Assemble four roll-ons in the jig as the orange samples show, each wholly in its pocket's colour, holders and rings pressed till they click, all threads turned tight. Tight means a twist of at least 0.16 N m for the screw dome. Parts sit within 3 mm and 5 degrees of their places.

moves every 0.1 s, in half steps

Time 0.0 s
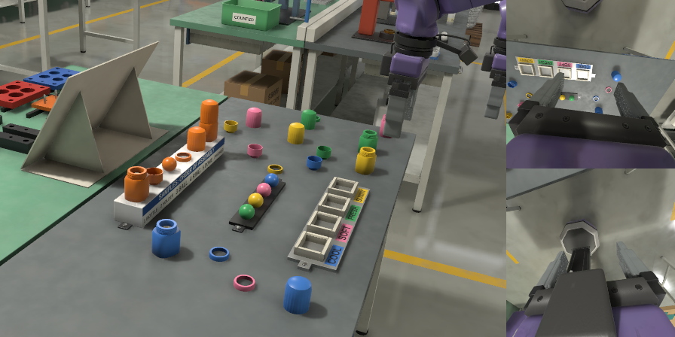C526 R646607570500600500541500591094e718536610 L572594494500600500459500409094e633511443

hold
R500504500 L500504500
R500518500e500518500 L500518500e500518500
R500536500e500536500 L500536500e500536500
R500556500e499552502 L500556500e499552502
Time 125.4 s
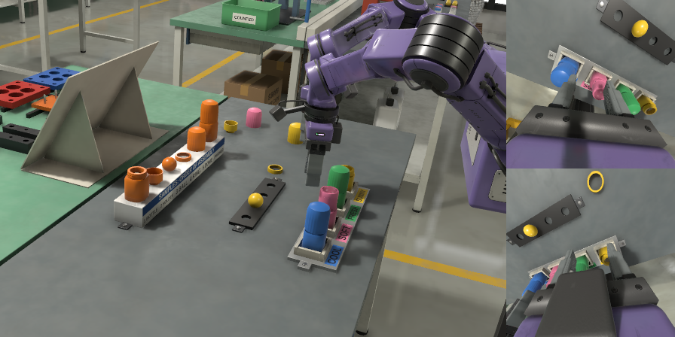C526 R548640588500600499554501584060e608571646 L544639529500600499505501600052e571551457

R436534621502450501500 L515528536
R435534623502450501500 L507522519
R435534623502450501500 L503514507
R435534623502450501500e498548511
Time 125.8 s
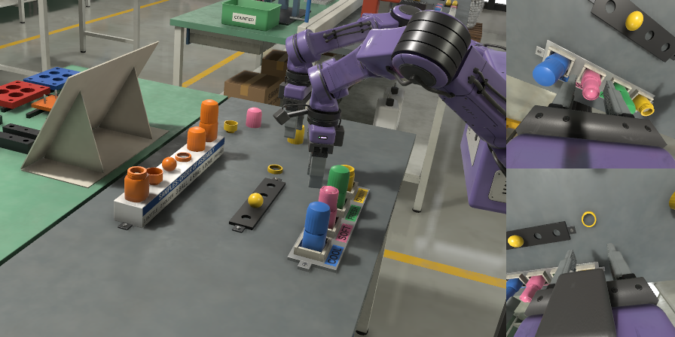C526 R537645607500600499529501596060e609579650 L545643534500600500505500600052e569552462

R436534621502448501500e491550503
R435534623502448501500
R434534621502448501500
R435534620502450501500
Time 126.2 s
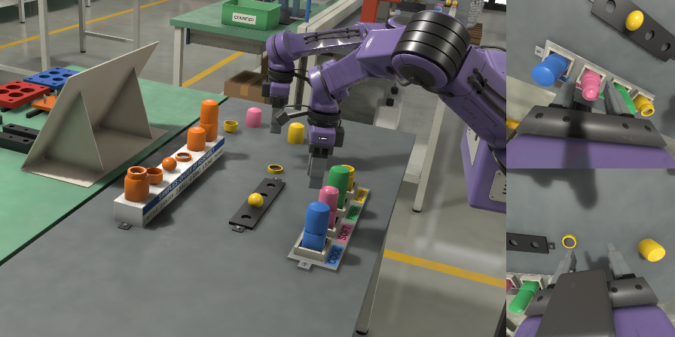C526 R529650624500600499504501600060e607587650 L546643534500600500505500600052e569552462

R438534615502450501500
R443534604501450503500
R453538584501454503500
R465542561501462503500
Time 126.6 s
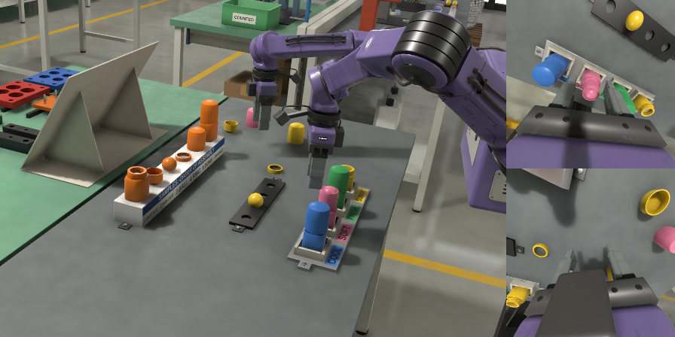C526 R518656644501600499474501597060e602593644 L545643534500600500505500600052e569552462

R478538534502474501500
R489528514
hold
R498506499
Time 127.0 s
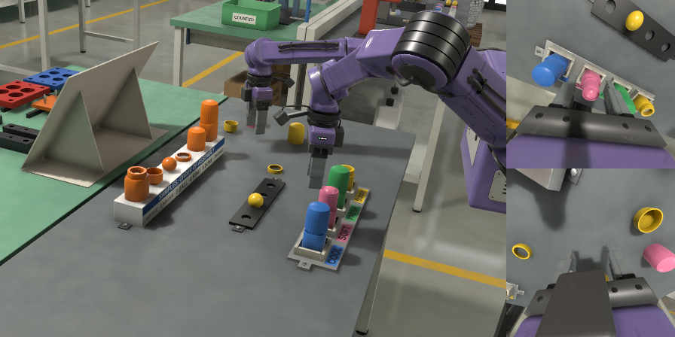C526 R516661649501600500463500593060e598596640 L545643534500600500505500600052e569552462

hold
hold
hold
B501500499
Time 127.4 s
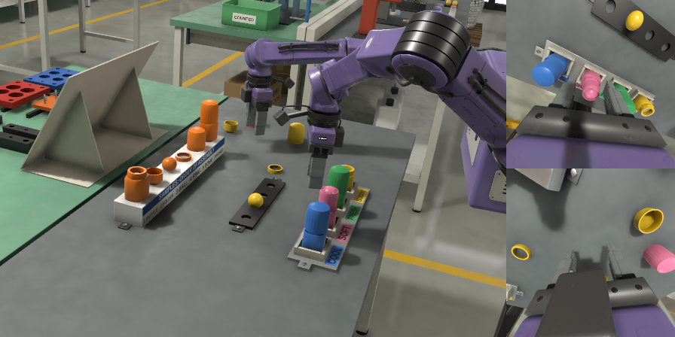C526 R516662649500600500463500593060e599596640 L545643534500600500505500600052e569552462

B509500496
B524500489
L496502500 B540499479
R491508503 L489506502 B551498468
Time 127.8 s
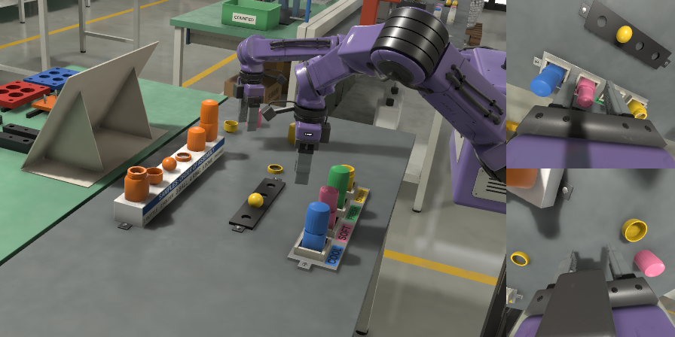C526 R510660652500600501464499593060e592596643 L538642536500600500506500600052e560552465

R493510507 B555498466
B551498470
B540498476
B523498484
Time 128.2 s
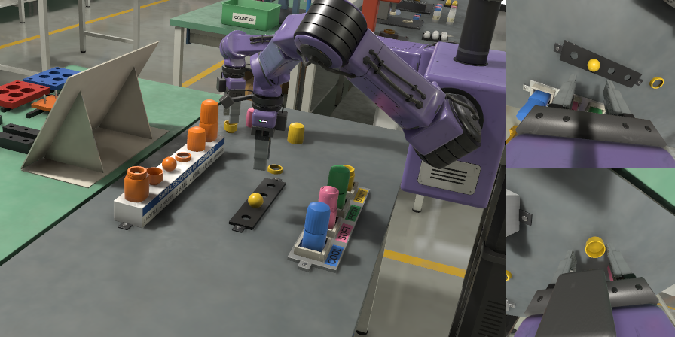C526 R497662670501600500472500596060e580596653 L516644553501600500514500599052e536552478

R506492494
hold
hold
hold
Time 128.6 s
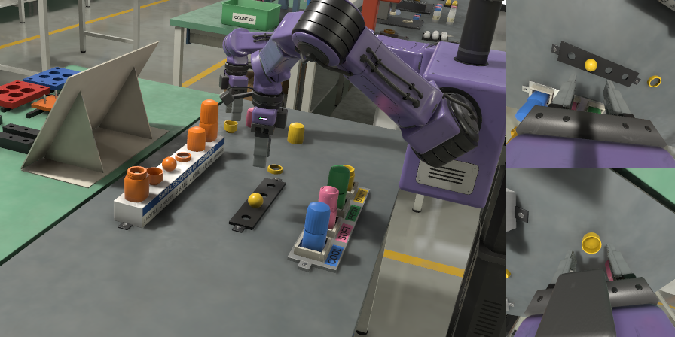C526 R499661671500600500473500596060e580596655 L517643554500600500515500599052e533552480

hold
hold
hold
hold
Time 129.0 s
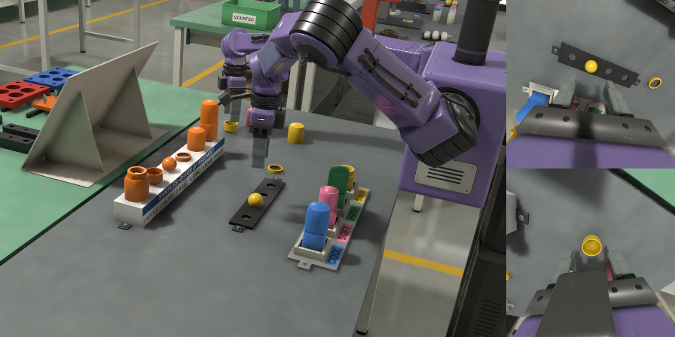C526 R498661671500600500472500596060e580596655 L517643554500600500515500599052e533552480

hold
hold
hold
hold
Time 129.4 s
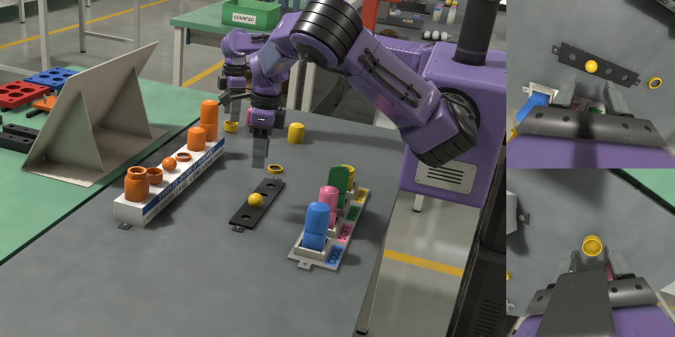C526 R498662671500600500472500596060e580596655 L516643554500600500515500599052e533552480

hold
R504508505 B500500500
R503518509
R505534510
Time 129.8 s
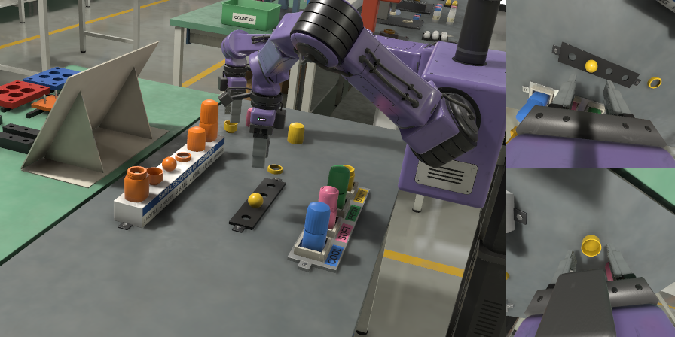C526 R499663672500600500472500596060e580597655 L517643554500600500515500599052e533552480

R503544507
R502548504
R500542500
R500528500
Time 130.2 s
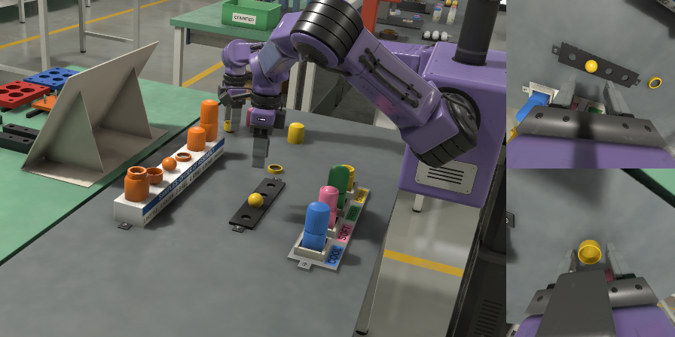C526 R499669672500600500472500596060e579600654 L517643554500600500515500599052e533552480

hold
hold
hold
R500498500500500500467
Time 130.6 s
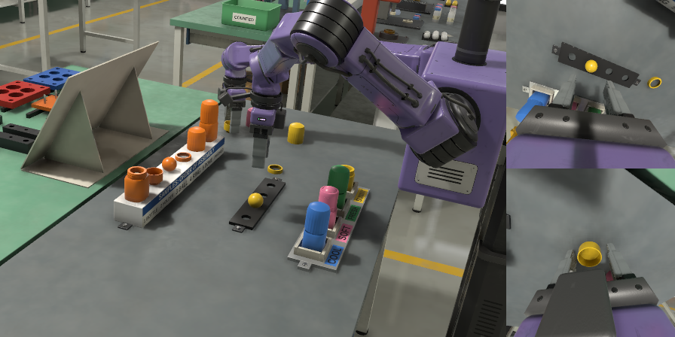C526 R499671672500600500472500596060e579601653 L517643554500600500515500599052e533552480

hold
hold
R500500500
R502496497
R513476484
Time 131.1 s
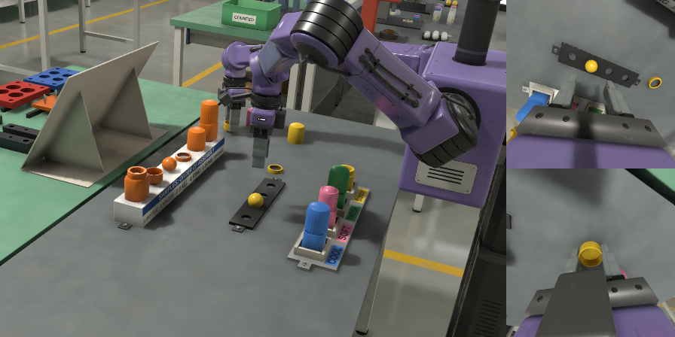C526 R499671672500600500472500596040e579601653 L517643554500600500515500599052e533552480

R526456467
R551444440e570458569
R574448415
R590456394
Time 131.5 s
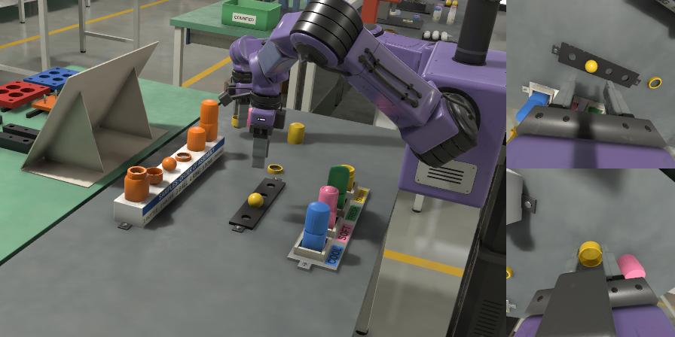C526 R506663663499600501472499596040e588595662 L517643554500600500515500599052e533552480

R597464386
R600468381e568468542
R600470381e556474531
R599470380e550478525
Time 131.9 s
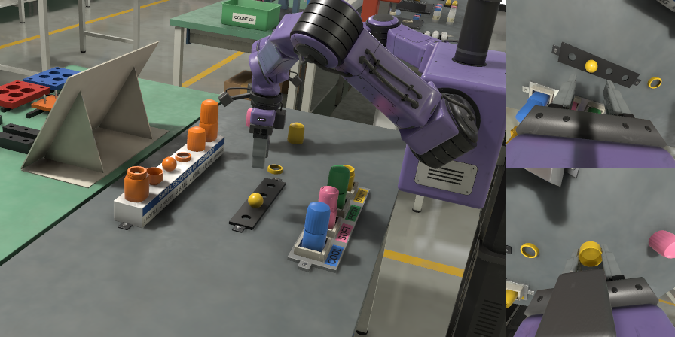C526 R520658647499600501472499596040e599589670 L517643554500600500515500599052e533552480

R599470383e539478518
R599470383
R597470382
R597470382
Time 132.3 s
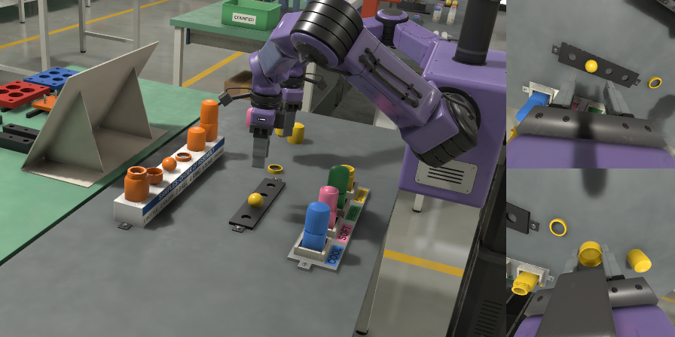C526 R537653626499600500472499596040e605585672 L517643554500600500515500599052e533552480

R597470382e504474498
R599472383e494474491
R599472383e486474489
R597472382e474466481
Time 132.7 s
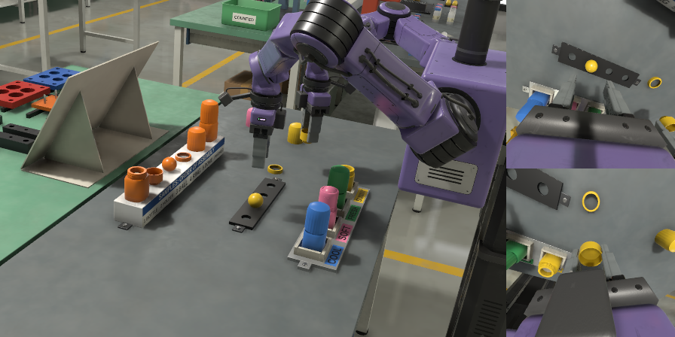C526 R552648607500600500472499596040e605580672 L517643554500600500515500599052e533552480

R597470382e463458472
R594474387e456456465
R587480394e450456456
R574494412e452468460
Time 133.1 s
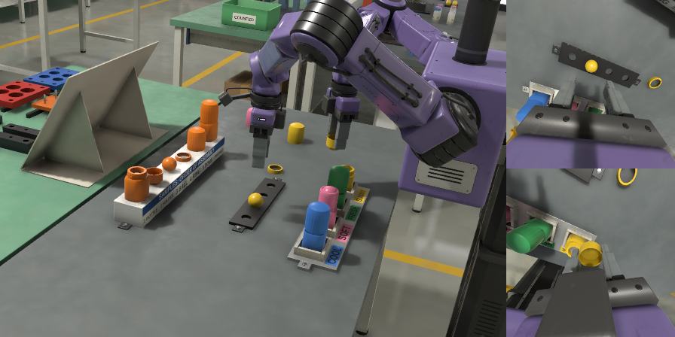C526 R566645590500600501472499596040e599574667 L517643554500600500515500599052e533552480

R559506431
R538514456
R520516477
R508512491
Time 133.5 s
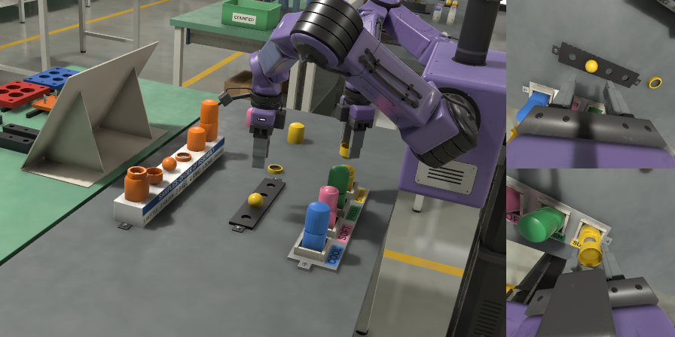C526 R572646583500600500472500596040e593571661 L517643554500600500515500599052e533552480

R502508497
hold
hold
hold
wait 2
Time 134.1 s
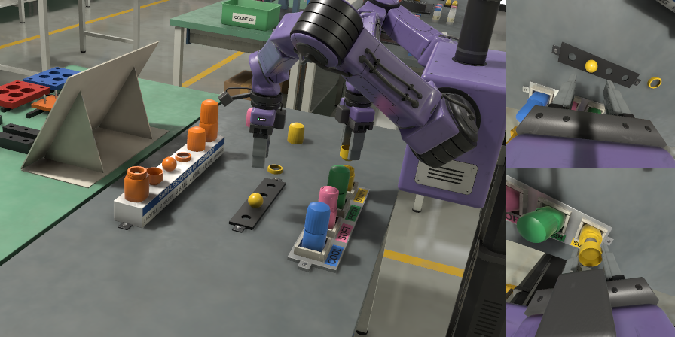C526 R572647582500600500472500596040e592571661 L517643554500600500515500599052e533552480

R500502500
hold
hold
hold
R503516502
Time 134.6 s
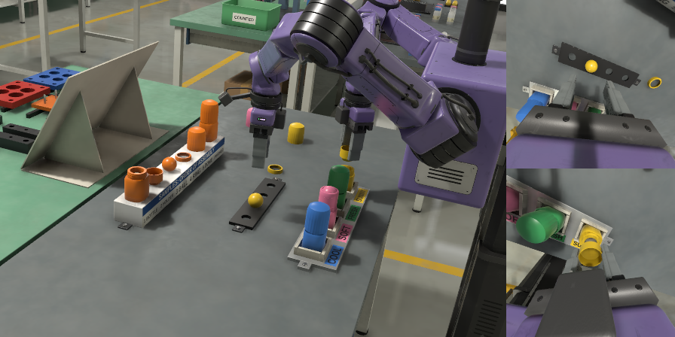C526 R572648582500600500472500596040e592572661 L517643554500600500515500599052e533552480

R506530502
R506538502
R503536502e490526501
R500534500
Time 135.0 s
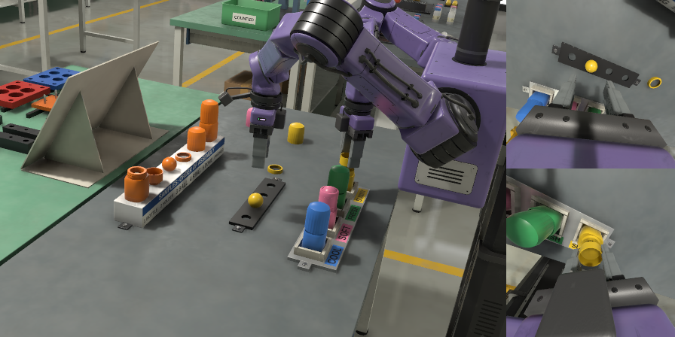C526 R573652583500600500472500596040e591574661 L517643554500600500515500599052e533552480

R500534500
R500532500
R500526500
R502526501
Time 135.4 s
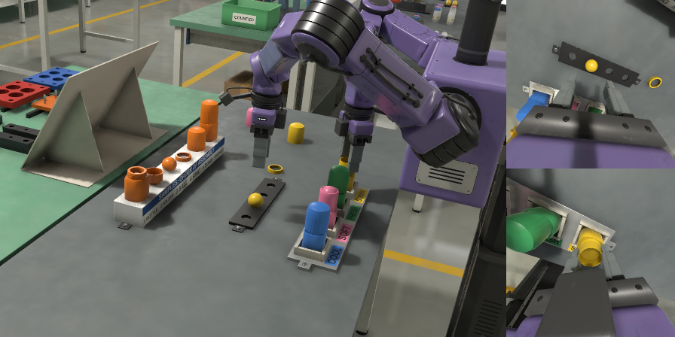C526 R573656582499600500472500596040e590576661 L517643553500600500515500599052e533552480

hold
hold
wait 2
L498532503
L497564505
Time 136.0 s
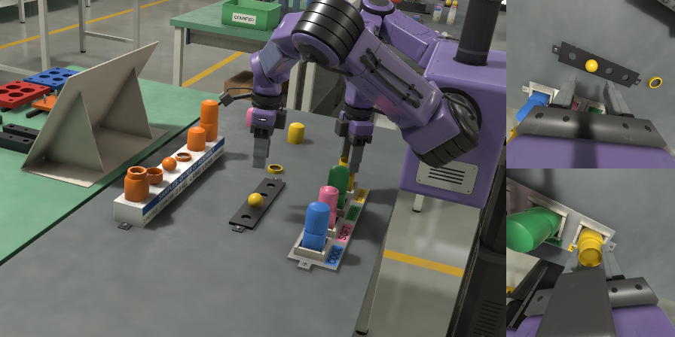C526 R573656582499600500472500596040e590576661 L517644554500600500515500599052e533552480

L497592505
L498600503
L499594502
L499584502
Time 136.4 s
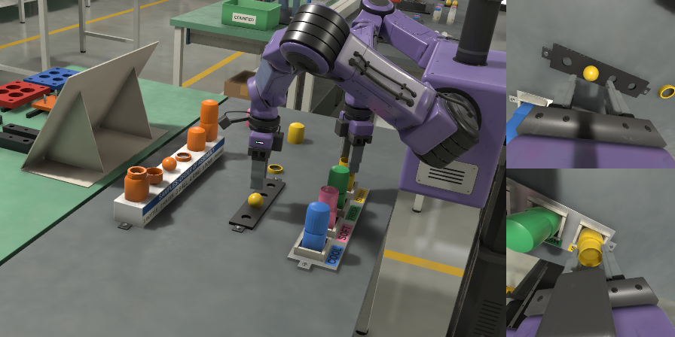C526 R573656582499600500472500596040e590576661 L517658554500600500515500599052e529557485

L497568501e481534519
R502522501 L497554501e484528514
R502514501 L497534501e488522507
R502504501 Le495510504
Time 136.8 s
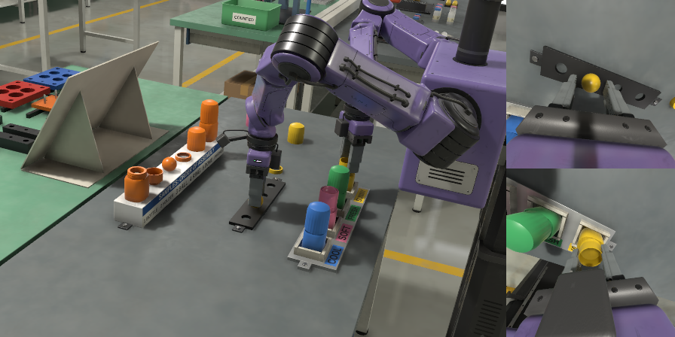C526 R573656582499600500472500596040e590576661 L517668554500600500515500599052e526562488

R502502501
hold
L502500501
R502502501500500500517 L502500501500500500477
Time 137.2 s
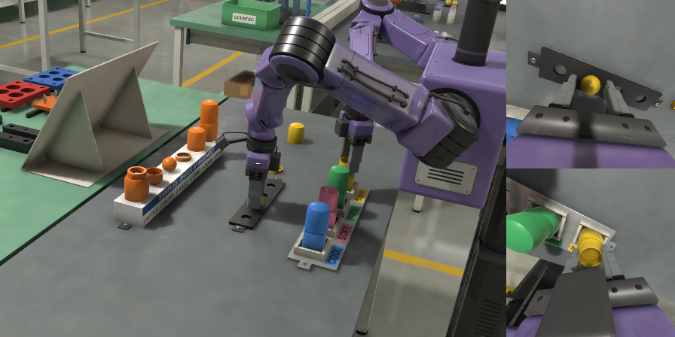C526 R573656582500600500472500596040e590576661 L516669554500600500515500599052e526563488

hold
hold
hold
R500494500 L500496500
R499468502 L502472501500500500493
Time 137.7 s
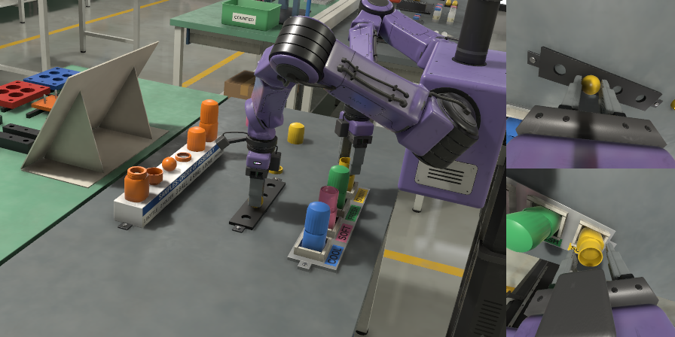C526 R573656583500600500472500596057e590576661 L517669554500600500515500599034e526562488

R495440508e525472509 L506440502500500500504
R478426538e554476530 L521410511
R461432572500498500510e577494550 L542394520
R444456605e591516561 L567400536
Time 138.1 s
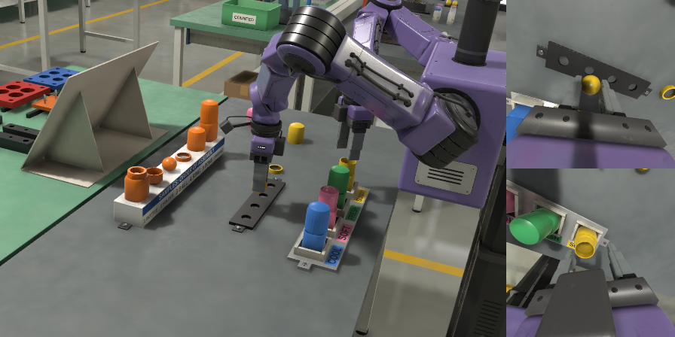C526 R571647585499600500472500596062e597573665 L518659555500600500515500599034e529556486

R435480623500496500500e589530557 L588416547
R432500632501496498500e580540549 L606440557
R431510634501494498500 L615456558
R431514634 L621466559
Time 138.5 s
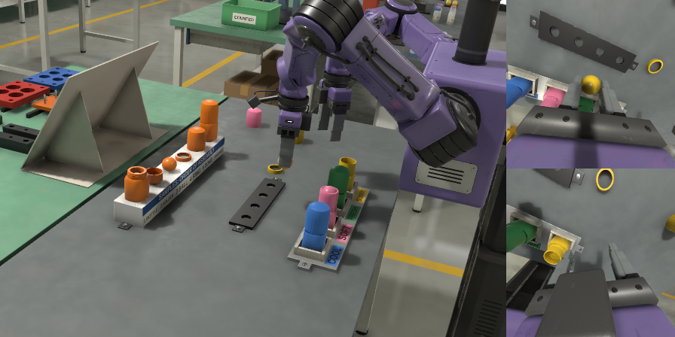C526 R560644607500600499470501595067e610578673 L534646563500600500515500599034e535548491

R431514634502496501500 L621470559
R429514635502496501500 L622470562
R429514635502494501500e524526511 L622472562
R428516634e510526506 L617476561
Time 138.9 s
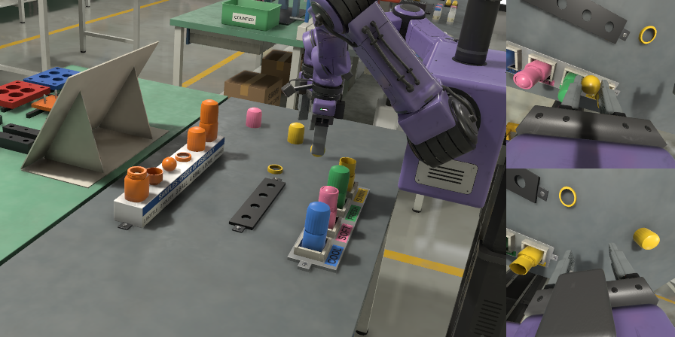C526 R549645627500600499468501595067e617582676 L553641573500600500515500599034e542542502

R428516634502496501500 L609482556
R428514634502496501500 L591494547
R428514634502496501500 L572508537
R429514633502494501500 L545516522
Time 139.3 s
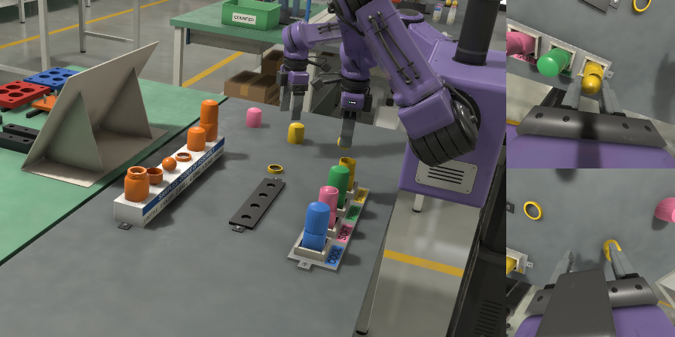C526 R538647649500600499465501594067e617585676 L569639581500600499515501599034e549539513

R429514633e465516492 L521518511
R427514632502496501500e454518487 Le496508509
R427514632502496501500e443520482 L500508500
R430518626502494501500
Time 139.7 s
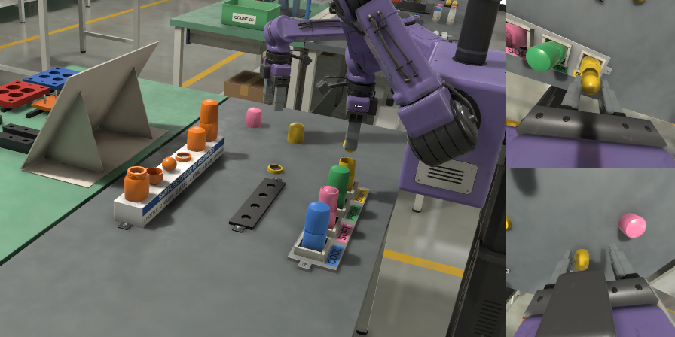C526 R526649670500600499463501593067e610587675 L572641582500600500515500599034e549540516

R437520616
R447528597503496502500
R460532574
R474532545504498500500
